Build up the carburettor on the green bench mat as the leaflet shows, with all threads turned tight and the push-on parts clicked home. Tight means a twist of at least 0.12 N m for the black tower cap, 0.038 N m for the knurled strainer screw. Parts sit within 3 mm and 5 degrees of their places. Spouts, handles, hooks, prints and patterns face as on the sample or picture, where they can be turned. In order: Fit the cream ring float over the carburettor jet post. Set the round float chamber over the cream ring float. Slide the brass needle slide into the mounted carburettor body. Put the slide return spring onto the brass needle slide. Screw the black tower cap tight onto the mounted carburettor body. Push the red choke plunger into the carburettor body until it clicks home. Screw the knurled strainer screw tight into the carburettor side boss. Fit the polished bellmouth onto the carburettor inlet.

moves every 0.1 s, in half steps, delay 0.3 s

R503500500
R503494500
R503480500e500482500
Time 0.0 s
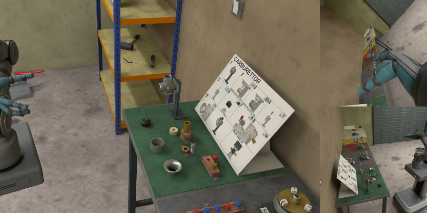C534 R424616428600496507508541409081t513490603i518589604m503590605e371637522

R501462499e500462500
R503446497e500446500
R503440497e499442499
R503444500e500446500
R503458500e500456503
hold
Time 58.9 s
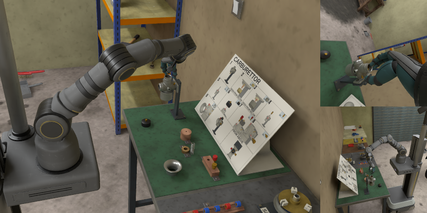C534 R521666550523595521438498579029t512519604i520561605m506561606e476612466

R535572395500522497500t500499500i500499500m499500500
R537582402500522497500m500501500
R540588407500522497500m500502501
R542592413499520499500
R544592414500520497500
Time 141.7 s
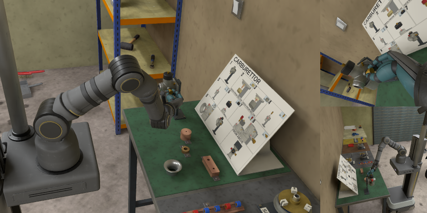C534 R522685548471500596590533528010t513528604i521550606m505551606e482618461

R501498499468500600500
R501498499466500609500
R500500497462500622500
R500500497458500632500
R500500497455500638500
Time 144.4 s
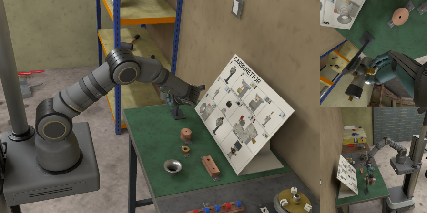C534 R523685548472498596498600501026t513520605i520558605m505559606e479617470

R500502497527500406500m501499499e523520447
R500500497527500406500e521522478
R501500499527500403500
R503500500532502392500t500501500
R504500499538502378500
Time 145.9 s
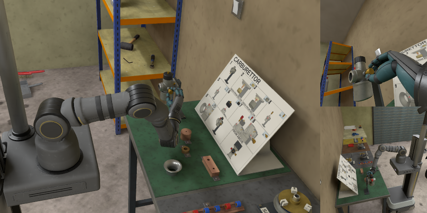C534 R522685548472500596566428520017t513524604i520553606m506554605e493642464

R499500499458500638500t501502500i499499500m499500500
R499500499458500635500t501507498i499498499m499498499
R496500499461500624500t502513496i498495497m499495497
R499500499466500609500t501513496i498493497m500493497e464452479
R499500499469500598500t501511497i498492497
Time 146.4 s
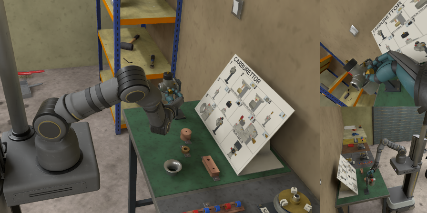C534 R522685548471500596595509529013t513525605i521549606m505552606e487624458

R501500499472500592500t500509497
R501498499472500590500
R501498499472500590500
R500498497466500604500
R500500497462500619500
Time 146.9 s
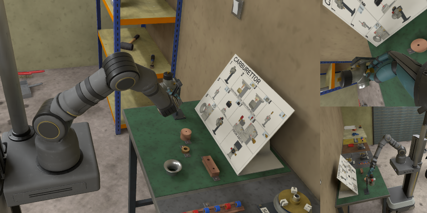C534 R522685548471499596559578519010t514528604i520550606m506551605e479613456

R500500497457500634500
R499500496455500638500
R499500496456500641500
R497500497458500635500
R499498496470500599500
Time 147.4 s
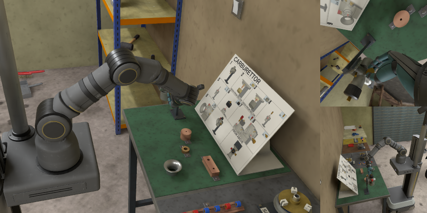C534 R523685548471499596484599496010t513528604i520550605m506552605e479616468

R499498496484498554500
Rt499512497i499494498
hold
hold
Rt500510497i499496498m500497498
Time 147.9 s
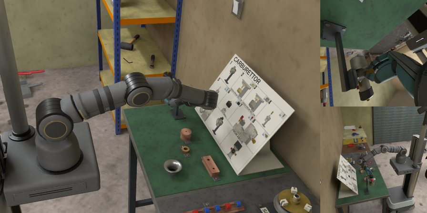C534 R522686548471501596423559476011t513526604i520549605m505550605e489639475

Rt500504499i500499500m500499500
R499496499t500499500i500501500m500501500
R499496499504502490500t500499500i500501500m500501500
R500496500516502454500t500498500i500502500m500502500
R500496500528502410500t500498500i500503500m500503500
R501496499538500378500t500495500i500507500m500506500
R500496497540500364500t500497500i500508500
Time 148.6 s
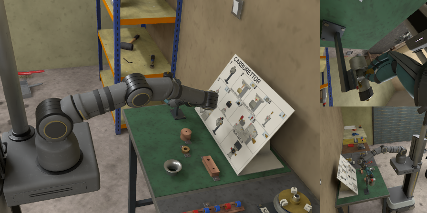C534 R522686548471500596424560477014t513524605i520550605m506551605e489640475

R499498496540500361500
R500498497540500364500i500503500
R499502496533500379500e482462430
R499504496529502395500
R499502496525502408500
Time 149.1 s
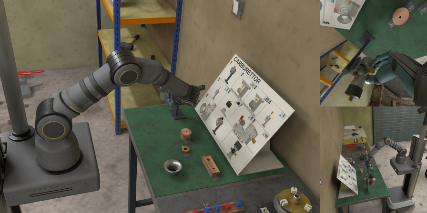C534 R522685548471498596498600501025t513520605i521558605m506557605e480617468

R500500497526500413500
R499500499524500415500e525532457
R501500499524500415500
R503500500528502405500
R504500499532502389500
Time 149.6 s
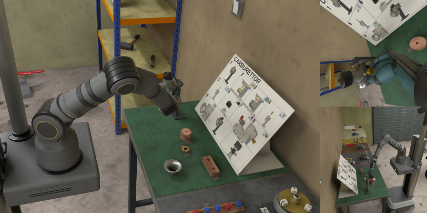C534 R522685548471499596565573521025t513520605i521558605m506557605e480615453

R506500497538502372500
R503500497540502364500
R501500499543502361500
R500500497543500361500
R499502499536500385500t500506500i499495500m500496500
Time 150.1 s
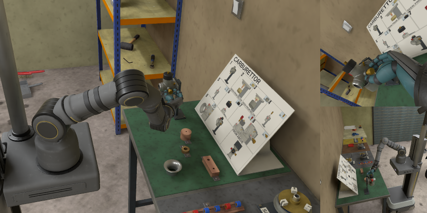C534 R522685548471500596596503529025t513520605i521558605m506557605e486624452

R499502499523500428500
R497500500503500491500t500506500i500495500m500496500
R499498499483500558500t500505500i500495500m500495500
R500496497468500605500t500499500i500495500
R500498497461500629500t500499500i500495500m500495500
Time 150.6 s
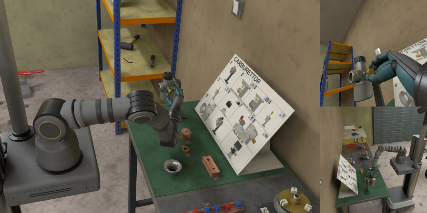C534 R522685548471500596566427520017t513525605i520554605m506554605e493644459

R499500499458500638500i500495500m500501500
R497500500458500638500i500494500m500501500
R496500499461500629500t501507499i499498499m499497499e454418475
R499500499465500611500t501512497i499496498m499493498
R499500499470500594500t502515495i498494496m499491496
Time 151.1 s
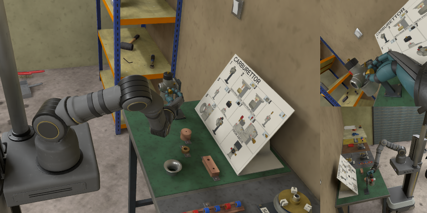C534 R522685548471500596596499529014t512524605i520549606m506552606e489629454

R500500500472500584500t501512496i498492497
R501500499474500581500i498491497
R500500497474500581500t499511496e470466566
R500500497474500584500m500493497
R499498499470500599500t499510497i498493498m500494498
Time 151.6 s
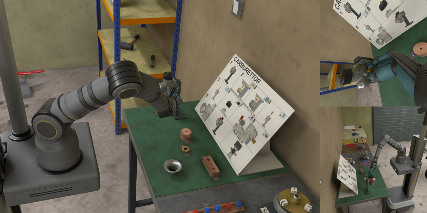C534 R522685548471499596568571521010t514528604i521550606m505551605e482617450

R500500497464498618500t499512496i498492497m500493497
R500500497458498632500
R499500496455498635500
R497500494465500602500
R497500494480500558500
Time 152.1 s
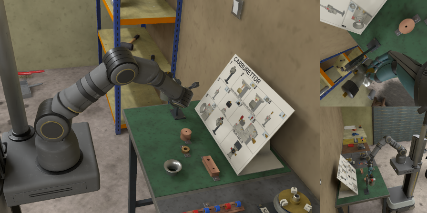C534 R523685548471498596505600503010t513528604i520550606m505552605e478614464

R496498496493500521500
hold
hold
Rt499511496i499495498m500495498
Rt500505499i499498499m500498499
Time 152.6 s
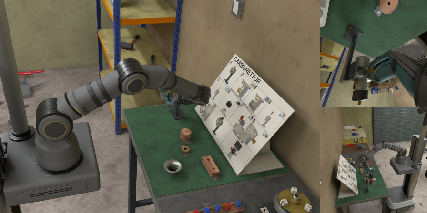C534 R522686548471501596452587485010t513527604i520549605m505550605e485626472

Rt500499500i500501500m500501500
R499498496504500493500t500499500i500501500
R499496499516500454500t499499500i500502500m500502500
R500496500530502412500t499499500i500502500m500503500
R500496500538502378500t499496500i500505500m500505500
R499498499542502368500t500495500i500508500m500505500
R499500496535500378500t500497500i499507500m500504500
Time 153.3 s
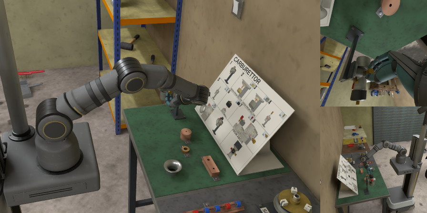C534 R522686548471500596463592489014t513524605i521551605m505552605e484625471

R500502494529500395500i499504500e507494421
R500502497524500406500i499500500
R500500497524500415500i500499500e533540417
R499498499524500418500e527538449
R500498497524500418500
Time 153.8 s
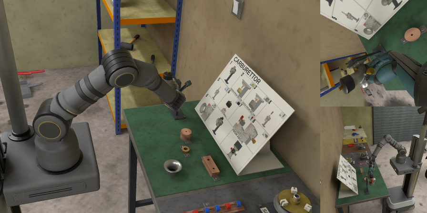C534 R522685548471499596545588515025t513521605i520559605m505558605e478613459

R501500499527502409500
R504502499534502391500
R504500499538502375500
R504500499540502364500
R503500497542502362500
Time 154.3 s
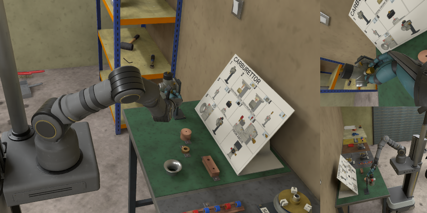C534 R522685548470499595587542527025t513521605i520558605m505558605e484620449

R501500499543502361500
R499500499538500381500t500505500i500494500m500495500
R497502500526500422500
R497500500505500483500t500505500i500494500m500495500
R499498499484500551500t500505500i500494500m500495500
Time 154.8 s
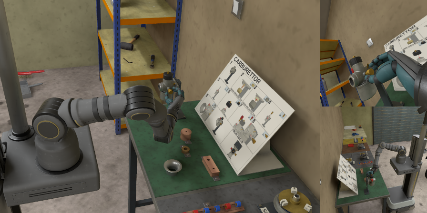C534 R523685548472500596580446524025t513521605i520558605m505558605e492638454

R500498497469500601500t500505500i500494500m500495500
R500498497461498629500t500500499i500494500m500495500
R499500499458500638500t501504499i500498499m500499499
R499500499458500638500t501509497i499496498m500497498
R496500499461500629500t502515496i498495497m500495497e453416477
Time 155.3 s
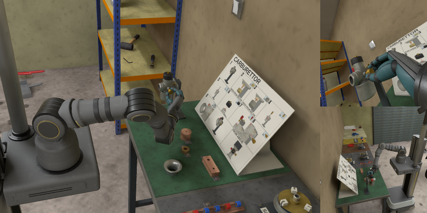C534 R522685548471500596586456526012t512525605i520550606m505551606e493640455

R497500497465500611500t502515495i498493497m500493496e467448471
R499500499470500594500t501513496i498492497
R500498497474500581500i498491497m499492496
R501500499476500577500m499492497
R501500499476500577500
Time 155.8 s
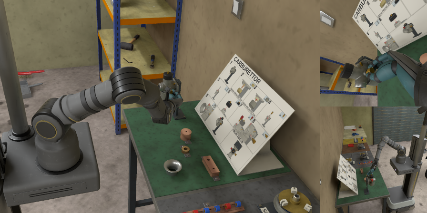C534 R522685548471499596583549526010t513528604i520551606m506552605e484621449

R500500497474500581500
R500500497473500591500t500508498i499493498m500495498
R500498497466500609500t500509497m500494498
R500498497460500625500t500511496i498492497m500493497
R500498497455500635500t500513496
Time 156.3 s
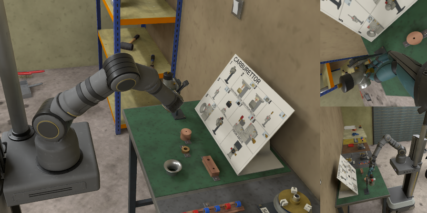C534 R522685548471499596543589514010t513528604i520550606m505551605e479614455

R500500497455500638500t501512496i498491497m499492496
R499500496457500639500
R499500496462498619500
R499498496476498577500
hold
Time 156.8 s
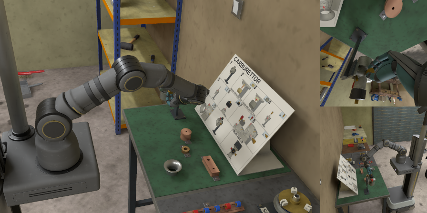C534 R523685548472500596455588487010t513528604i520550606m505551605e484622470

hold
hold
Ri498494498m500495498
Rt500508498i499497499m500497499
Rt500501500i500499500m500499500
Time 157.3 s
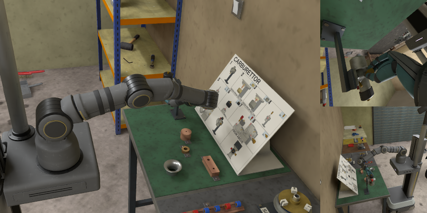C534 R522686548471501596423558476010t513527604i520548605m505550604e490641475

R499496499t500499500i500501500m500501500
R499496499t500499500i500502500m500502500
R500496500510502479500t500498500i500502500m500503500
R500496500522502437500t500498500i500503500m500503500
R500496500534502396500t500495499i500508499m500505500
R500498497539500371500t500497499
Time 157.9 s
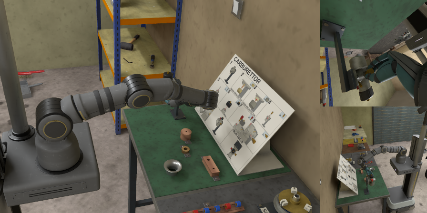C534 R522686548471501596423559476014t513524605i520550606m505551605e490641475

R499498496540500364500t500498500m501504500
R499500496540500361500i500502500
R499500496538502369500
R499504496531502385500e496482415
R499504496525502402500
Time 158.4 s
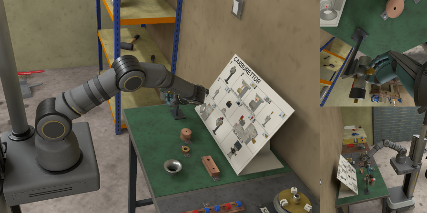C534 R522685549471498596476597495024t513521604i520558605m505557605e482620468

R500502497523500413500
R500500497523500422500
R500498497520498428500e533568426
R500498500520500433500e518536476
R501498501520500430500
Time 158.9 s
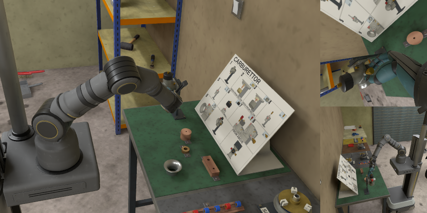C534 R522685548472499596554582517025t513520605i520558605m506558605e481616451

R501498501527502412500
R506498497534502388500
R504500496539502371500
R503500497540502364500
R501502499542502362500
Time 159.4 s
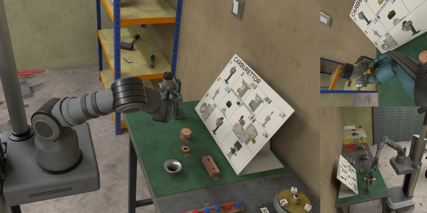C534 R522685549470499596587541527025t513520605i520558605m506558605e486625444

R499500499542500365500t500503500i500499501m500498501
R497502500531500399500t500506500i500496501m500496501
Rt500506500m500495500
R499500499505500480500t500505500i500493500m500494500
R499498499500498500500t500505500i500493500m500494500
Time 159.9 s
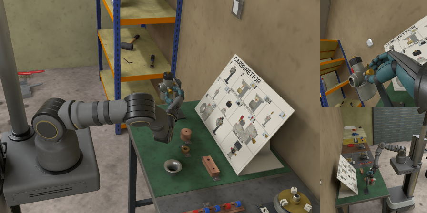C534 R523685548472500596581446524025t513521605i520558605m506558605e493643451

R501498499489500540500t500500499i499493500m500494500
R500498500474500584500i499493499m500500499
R500498500464500621500t500506498i499496498m500496498
R499500499458500635500t501517495i499494497m499493496e468396458
R499502499458500638500t503525491i498491496m499489495
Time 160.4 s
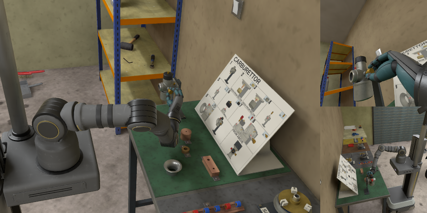C534 R522685548471500596567429520013t513526605i521550606m506551606e494648453

R497500497458500635500t503527490i498489496m499487495
R497500497464500618500t503525490m499487494e464436474
R499500499470500597500i497488495
R499500499476500577500m499485493
R501502499478500568500
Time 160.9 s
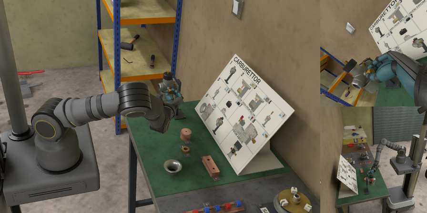C534 R522685548471500596594517529009t513528604i520549605m505551606e488628446

R501502499478500571500e470442563
R500502497476500577500
R500500497474500584500e458440612
R499498499469500598500
R499498499464500615500t500524490m498487494
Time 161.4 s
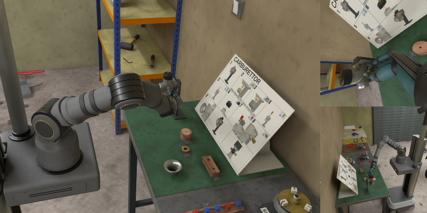C534 R522685548471499596566573520009t514528604i520549606m506551606e483620445

R500498497460500631500
R500498497457500636500
R499500496464500612500
R496500496
R496498496492500528500t501516494i499491497m500490495
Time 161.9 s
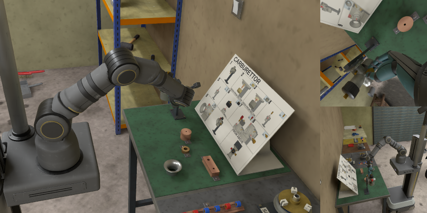C534 R522685549471499596500600501009t514529604i520550606m505551606e479615466

R496498496499500507500t503519493m500488494
R496498496t504522491i498491496
Rt504524490i497490496m499487494
Rt501512496i498495498m499494497
Rt500499500i500501500m500501500
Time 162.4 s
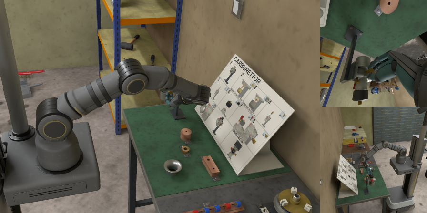C534 R523686549471501596452587485009t511527605i521548605m505550606e485626471

hold
R497496497t500499500i500502500m501502500
R499496499511500472500t500499500i500502500m500503500
R500496500524500429500t500498500i500503500m500504500
R500496500535500389500t500494500i500509500m500506500
R499498499542500368500t501496500i500509500
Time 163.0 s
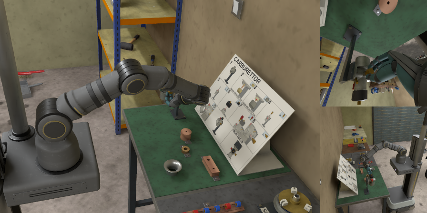C534 R522686548471501596452587485014t511525605i521550605m505552606e485626471

R499500496536502374500i499506500
R499502496532502389500i499501500e499486421
R501502496525502405500
R500502497524500415500
R500500497523500419500e535556417
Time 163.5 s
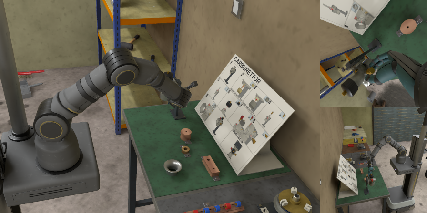C534 R522685549471498596527596510026t512520605i521559605m505558606e478613463

R499498499523500422500
R501498499521500420500
R503498500527500406500
R504500499534502388500
R504502499539502371500
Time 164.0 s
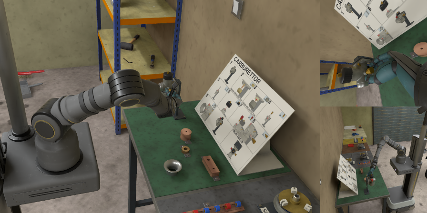C534 R522685548471499596576561524025t512520605i520558605m505558606e483620446

R503500497540502364500
R501500499542502362500
R499500499542500362500t501503500i500498500m500498500
R496502499534500393500t501507500i500495500m500494500
R497502497522498435500i500495500
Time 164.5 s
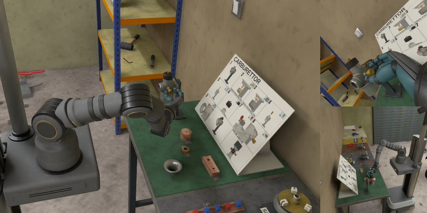C534 R522685548471500596593478528025t512520605i520558605m505558606e490632449

Rt500506500i500494500m500494500
Rt500506500i500494500m500494500
R500500500491500527500t500501500i500494500
R501498501478500565500t500500499i500494500m500499499
R500498500469500601500t500506498i499498499m500496498
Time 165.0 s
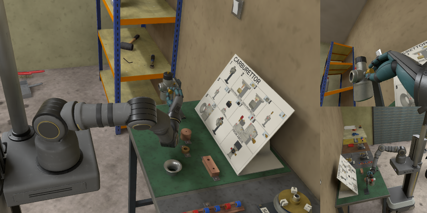C534 R522685548471500596564426519014t513526605i520552606m505552606e494648455

R500500500465500617500t501517495i499495498m500492496
R499500499464500621500t503525491i498492496m499489495
R499500499462500619500t504526490i498490496m499487494e461408474
R499500499462500619500t506525490
R499502499462498619500t509526490i497490496m499485493e466442469
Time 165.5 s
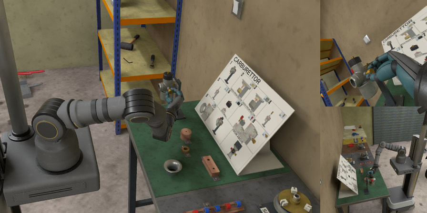C534 R522685548471500596592474528010t511527605i520548605m506551606e492638451

R499504499465500611500t511525490m499483492
R500504497470500594500
R500506497473502580500t515522491m498480491e471450544
R500508497474500578500t517522491m495479490e460438590
R500502497470498588500t519523490i497490495e457442614
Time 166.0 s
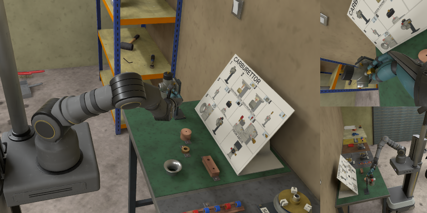C534 R522685548470499596578558525006t504532603i521546605m508554607e485622445

R500496497470498591500i497488494m495484491
R503492497477500570500t518524489i497486494m497489494
Rt509521490i497488495m498492495
Rt509521491i496486495m499492496
hold
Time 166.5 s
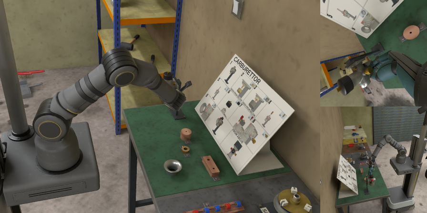C534 R521686548471500596530595510001t506534603i521550605m506544604e478613460

hold
Rt509517493m499492496
Rt509509497i498492497m499497498
Rt508494501i499501499m500507500
Rt508485502i500507499m500512501
Rt508483502i500507499m500512501
R506496500504500493500t509482503i500507500m500509501
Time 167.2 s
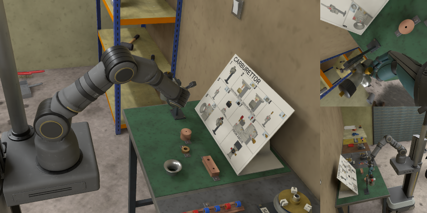C534 R521686548472500596520598506000t505537602i520551606m505545604e477612463

R501500501511498469500t506490501i500503500m500504500
R499500501520498439500t501498500m500501500
R499498499526500416500t499502500i500499500e521518423
R500500497527500412500
R499500496524500415500e530538434
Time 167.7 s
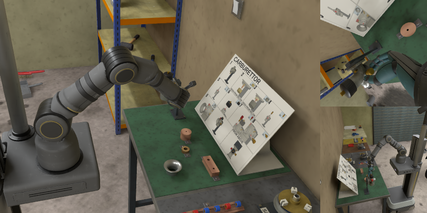C534 R522685548471500596529595509029t515518605i520559605m505558605e478612463

R499500499523500419500e518526481
R501500499517500436500
hold
R504498499504502484500
hold
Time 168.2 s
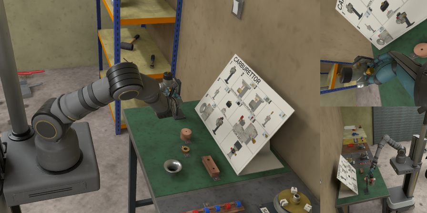C534 R522685548471499596577559524025t513520604i520558605m505558605e482617450

hold
hold
R504498482499502501500t500499500i500502500m500502500
R509498464496504504500t500493500i500507500m500507500
R511500452487512510500t500487500i500513500m500513500
